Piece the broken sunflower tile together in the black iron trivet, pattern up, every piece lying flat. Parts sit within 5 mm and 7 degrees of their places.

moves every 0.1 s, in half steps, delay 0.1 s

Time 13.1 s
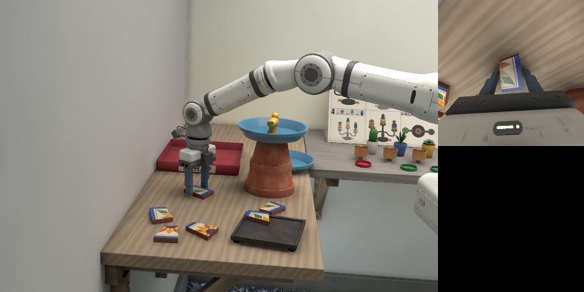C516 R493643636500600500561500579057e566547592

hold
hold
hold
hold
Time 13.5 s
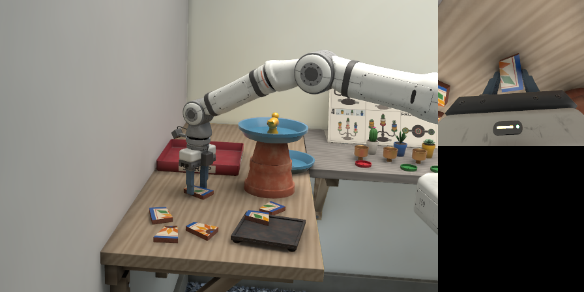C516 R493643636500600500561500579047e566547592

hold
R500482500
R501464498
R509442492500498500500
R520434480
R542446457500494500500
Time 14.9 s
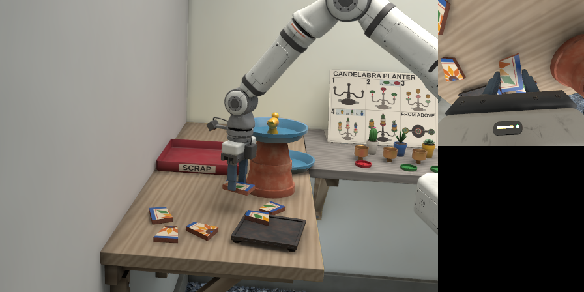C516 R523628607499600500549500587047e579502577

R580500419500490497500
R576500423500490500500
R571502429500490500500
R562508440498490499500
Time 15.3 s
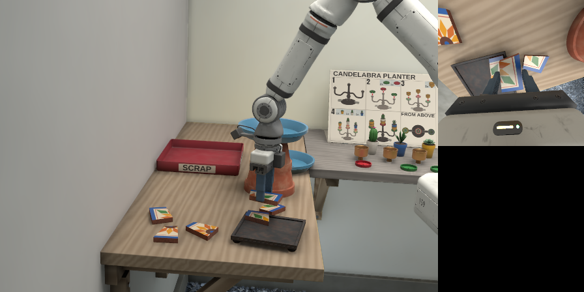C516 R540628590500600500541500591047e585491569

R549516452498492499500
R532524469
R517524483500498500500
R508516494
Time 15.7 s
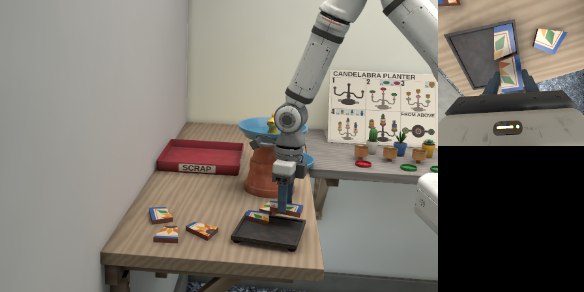C516 R550632580500600500536500593047e586489565

hold
hold
hold
hold
hold
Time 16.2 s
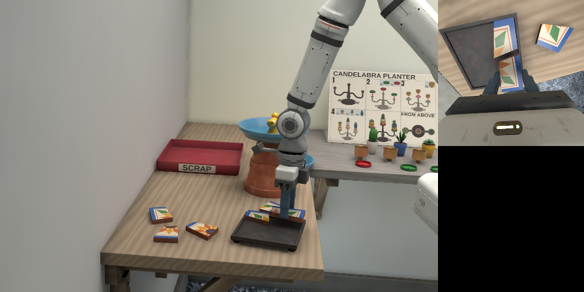C516 R551634579500600500536500593047e585490565

R499502502
R499506502
R499508502
R500508500
R500510500
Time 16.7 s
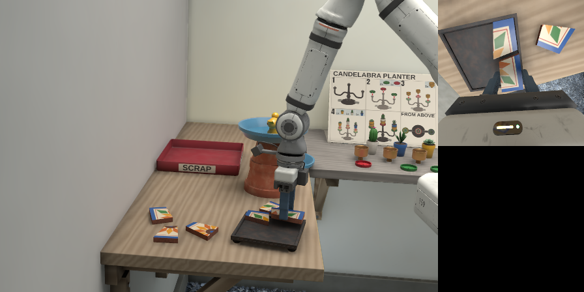C516 R551635579500600500536500593047e584491566

R497510500
R496508499
R496508499
R497508500
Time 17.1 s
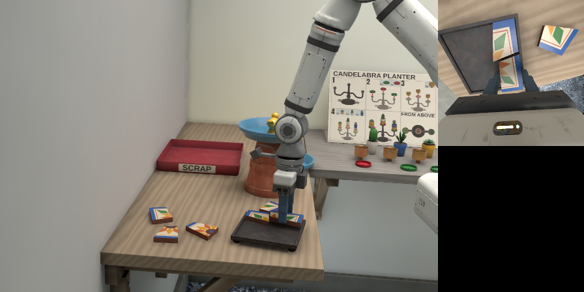C516 R550637579500600500536500593047e583492566

R499510502
hold
R500502500
hold
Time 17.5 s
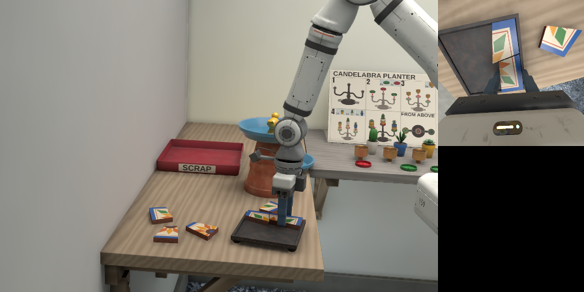C516 R550639579500600500536500593047e581494567

R500500500
hold
R500500500500500500510
hold
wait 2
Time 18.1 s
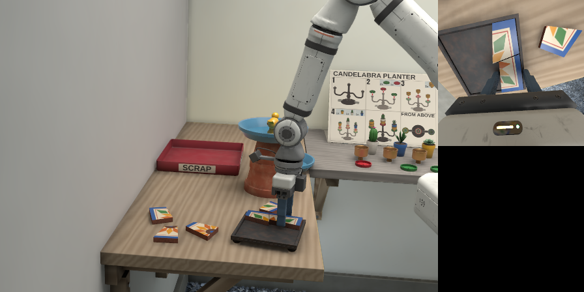C516 R550639579500600500536500593053e581494567

hold
hold
R500484500500500500534
R497468500500498500500
R481460497500484500500
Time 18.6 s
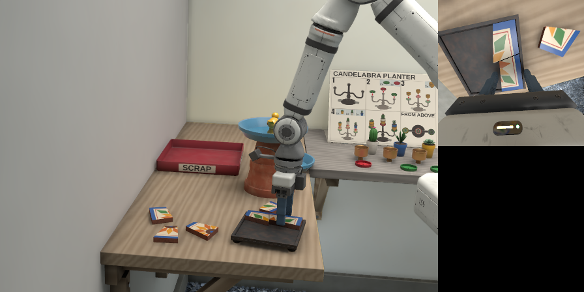C516 R550637579500600500536500593061e582493566

R463460494500470500500
R441472492500454500500
R428486488500444500500
R421496488500438500500
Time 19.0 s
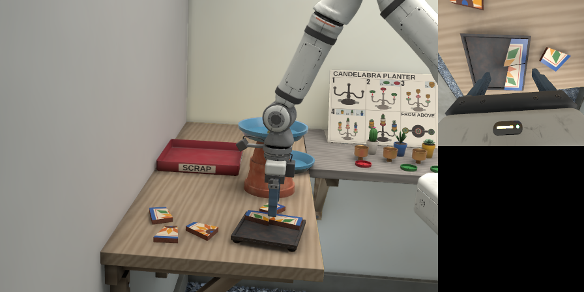C516 R541630578500600500511500599091e584490563

R420500489500438500500
R423500489500438500500
R423500489500438500500
R421500488499438502500
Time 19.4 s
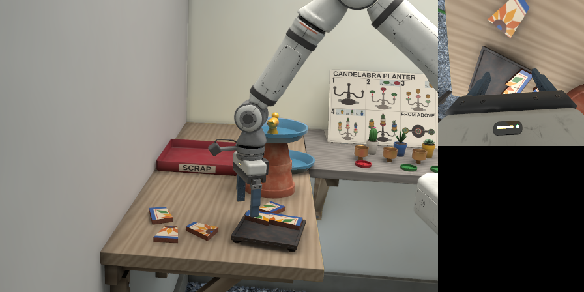C516 R526630576501600500471500596091e577496561

R423500489499438502500
R425502489500440500500
R430506490502446501500
R441516492500454503500
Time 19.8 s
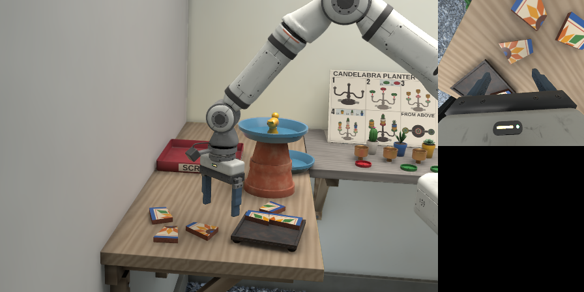C516 R510630573501600500432501574091e571503559

R456524493499464502500
R471528496500478500500
R486528498500488500500
R497518500
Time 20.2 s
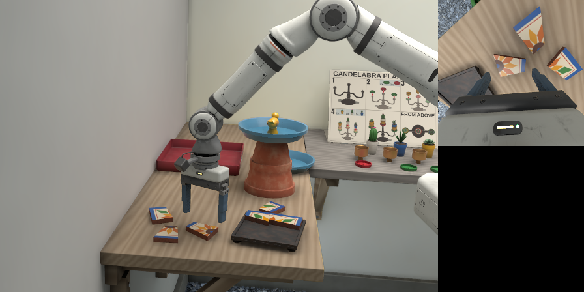C516 R499635572501600500415500552091e565512558

hold
hold
hold
R500510500
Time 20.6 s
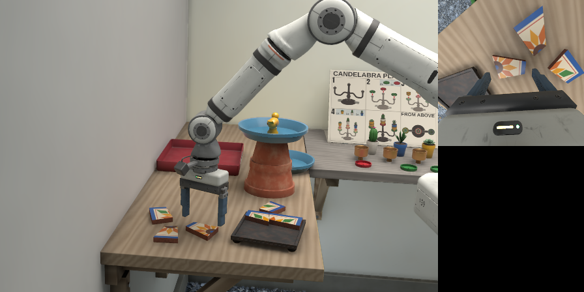C516 R499637572500600500414500551091e564514558

R500522500
R500526500
R500522500502500501489
R500514500
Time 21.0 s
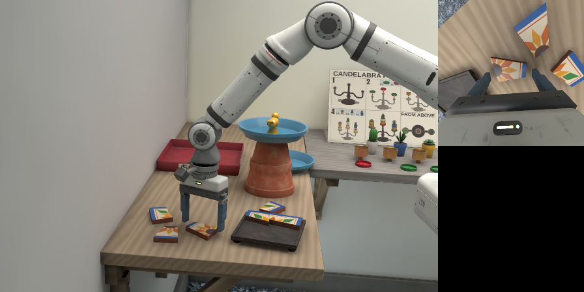C516 R499641572500600500414500551091e563516558

R500508500500500500500
R500502500
hold
R500498500500500500481
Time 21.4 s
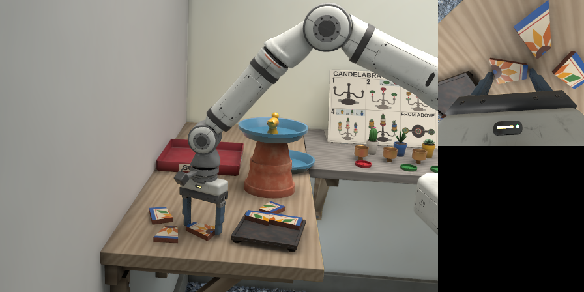C516 R499643572500600500414500551080e562518558

hold
R500500500
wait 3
R500484500
R503464500500502500500
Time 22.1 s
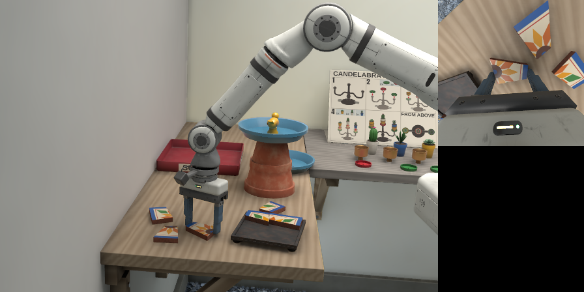C516 R499643572500600500414500551070e562517558

R510446498500514500500
R520440496500530500500
R531450495500550500500
R541466495500566500500
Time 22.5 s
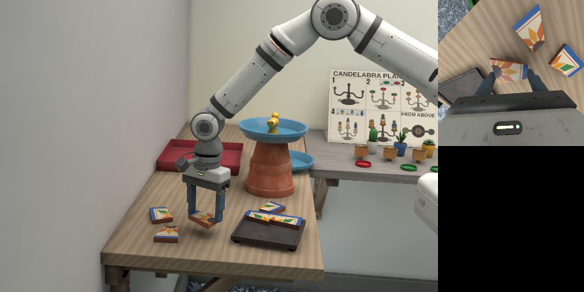C516 R501633572500600500420500560070e566510558

R546482495500574500500
R548492494498574499500
R546496492498574499500
R545498494500576500500
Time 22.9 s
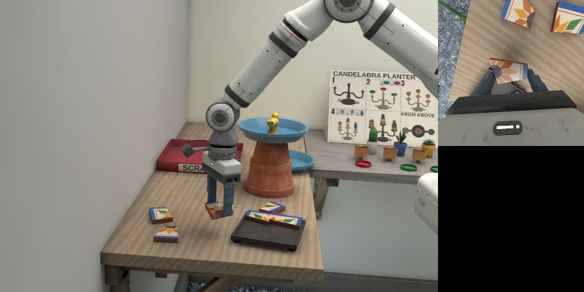C516 R510628570500600500459500591070e572502557

R546500492500576500500
R546498492500574500500
R548498494498574499500
R546498495500574500500
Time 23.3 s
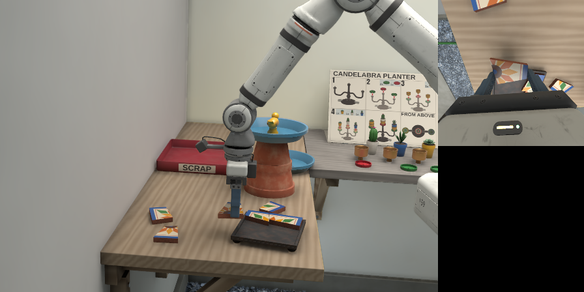C516 R520628569500600500513500599070e576497556

R545500494500574500500
R546500492500574500500
R546500492498576499500
R546498492500576500500
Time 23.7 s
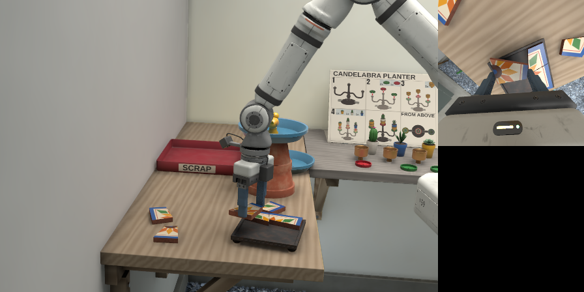C516 R529628567500600500563500578070e579492556

R548500494500576500500
R546500492500574500500
R545502494500572500500
R542506494500566500500
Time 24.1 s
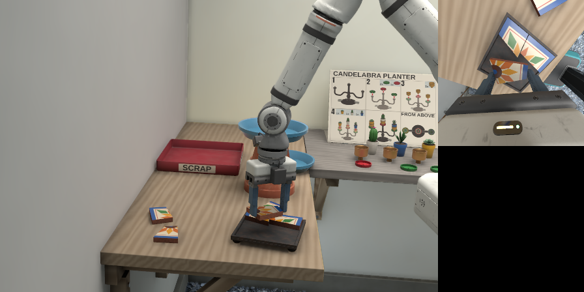C516 R538628566500600500592500540070e583489555

R535510496500558500500
R530514496498548499500
R521520497498534499500
R513522498500520500500
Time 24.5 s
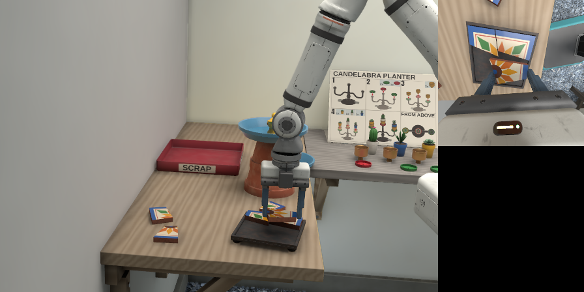C516 R547631565500600500600500491070e584487556

R506514500500510500500
R503506500
hold
hold
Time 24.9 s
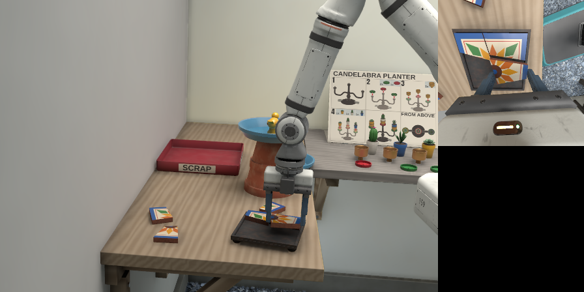C516 R549634564500600500598500481070e583489556

hold
R500502500
R500506500
R500510500
R500510500
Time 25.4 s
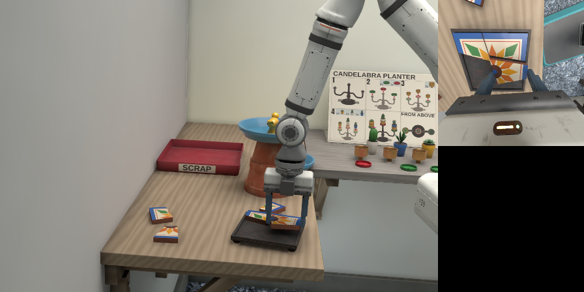C516 R549635564500600500598500481070e582490556

R499508502
R499508502
R497510503
R497510503
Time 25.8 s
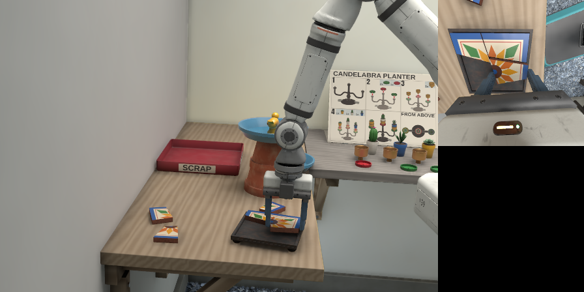C516 R548637565500600500598500481070e581491557

R497508503
R499506502502500501500
R500504500
hold
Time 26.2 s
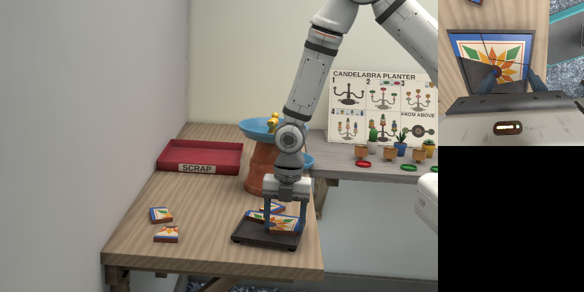C516 R548639565500600500598500481070e579493557

hold
R502502501500500500510
hold
hold
hold
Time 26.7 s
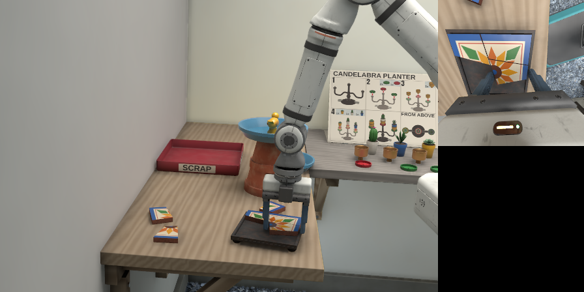C516 R548639565500600500598500481080e579493557

hold
hold
R500484500
R500470503500498500500
R500460516500488500500
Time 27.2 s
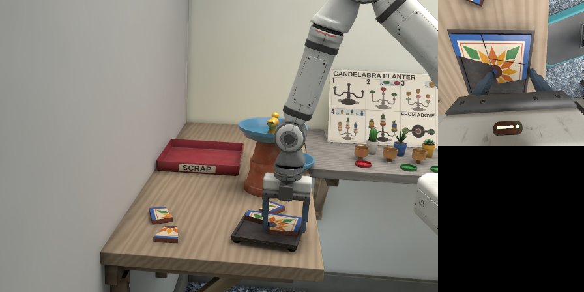C516 R548637565500600500598500482080e580492557

R500460534500474500500
R497470556500458500500
R499486568500448500500
R497496574500444500500
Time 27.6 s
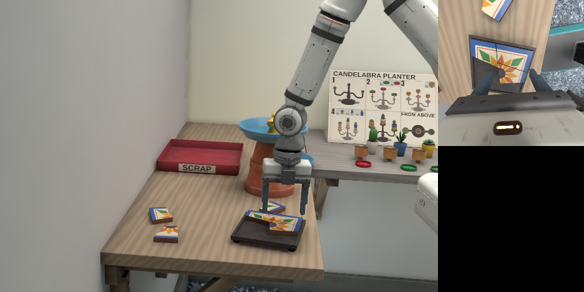C516 R548630572500600500600500499080e585488560

R499498575500444500500
R499498575500442500500
R499500575501442498500
R497504571501446498500
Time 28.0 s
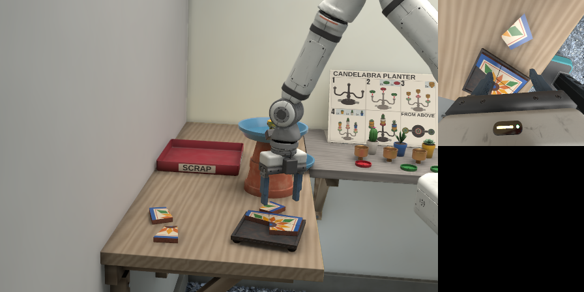C516 R548630589500600499590501544080e587489569

R498508567500450500500
R500516555502456501500
R500524543502466501500
R499528526501480498500
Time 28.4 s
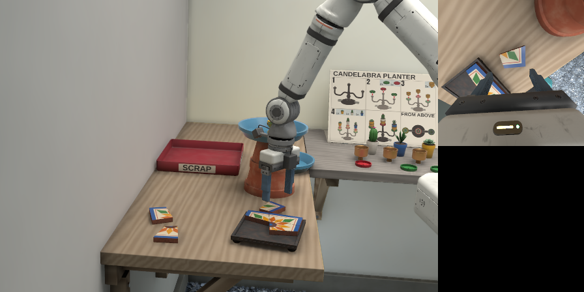C516 R547632602500600500569500572080e587493578

R500528513501490498500
R499516504
hold
hold
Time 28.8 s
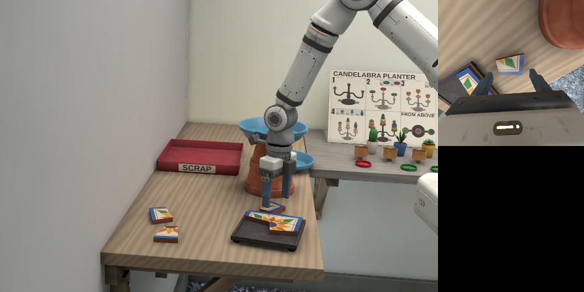C516 R547637605501600500564500577080e585497581

hold
R500512500
R501522498
R501526498
R500522500499500502490
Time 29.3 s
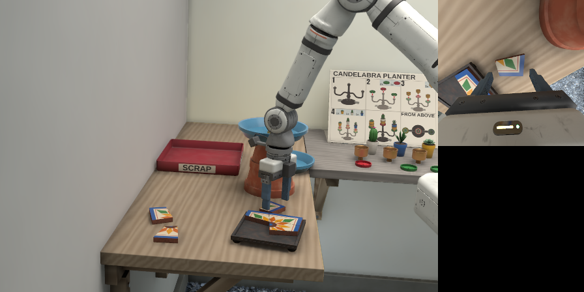C516 R547638605500600500564500577080e584499581

R499516502
R500508500500500500500
hold
R500500500
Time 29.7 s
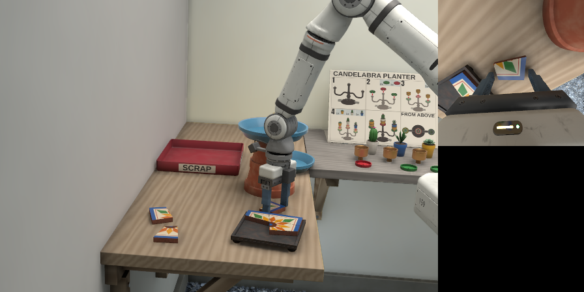C516 R547643605500600500564500577071e582501583

hold
R502500501500500500481
hold
hold
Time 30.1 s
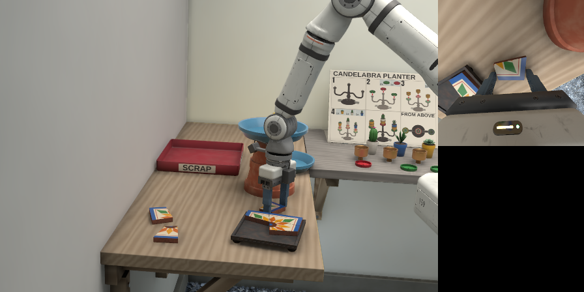C516 R547643605500600500564500577062e582501583

hold
hold
hold
R500482500
R500462497500502500500
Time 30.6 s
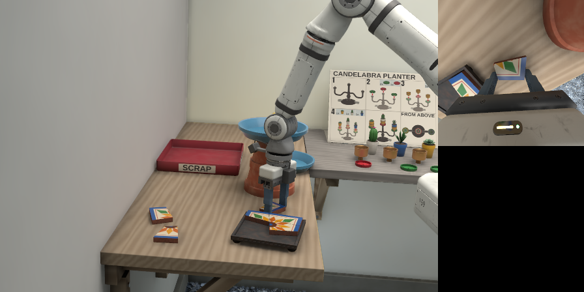C516 R547643605500600500564500577060e582501583

R499442486500508500500
R499436470500516500500
R498448441500534500500
R498470414500550500500
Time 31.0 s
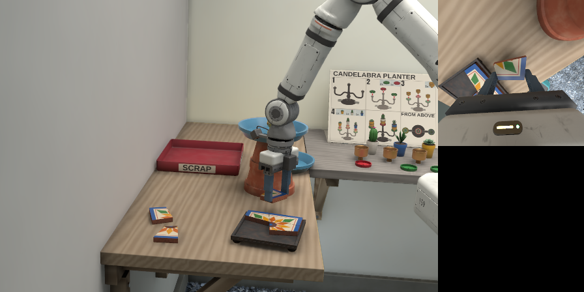C516 R547632602500600500569500573060e587494578

R498488398500556500500
R498496395500558500500
R498498395499560502500
R496500397499560502500
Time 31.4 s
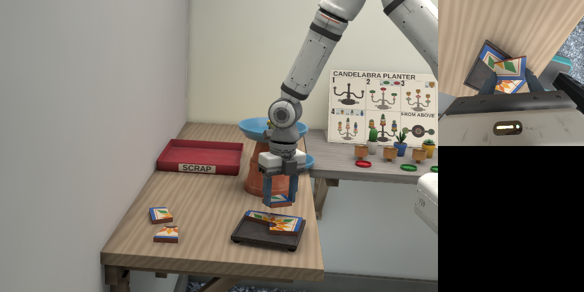C516 R547629580500600501593500536060e587488565

R498500401497558500500
R499502407498554499500
R498508419500546500500
R497516436500536500500
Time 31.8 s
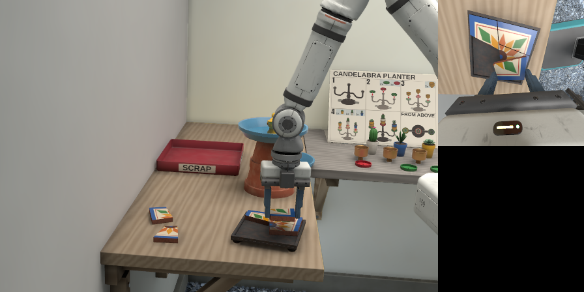C516 R546629559500600500600500497060e585486553

R498524459499524502500
R500526479499514502500
R501516493
hold
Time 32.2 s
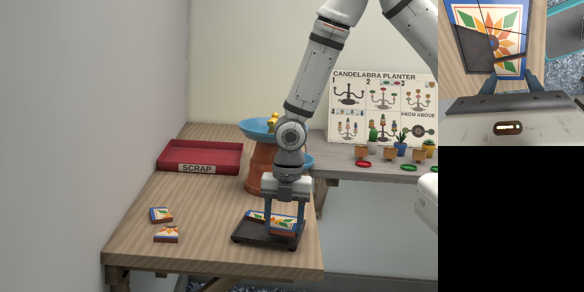C516 R546633552500600500598500482060e581489547

hold
hold
R500502500
R500506500
R500508500498500499500
